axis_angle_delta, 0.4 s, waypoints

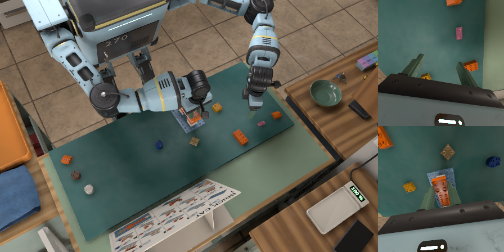R 471 95 920, -1 2 -100, 2 -100 -2, 30. L 542 318 895, 0 1 -100, 87 -50 0, 81. Base. Camera 981 -294 2019, -38 27 -88, 51 86 4

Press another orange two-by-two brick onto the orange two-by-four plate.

right position: -0.3 0.1 -0.8; gripper: 1.9
left position: 0.0 0.0 0.0
base: 0.0 0.0 0.0
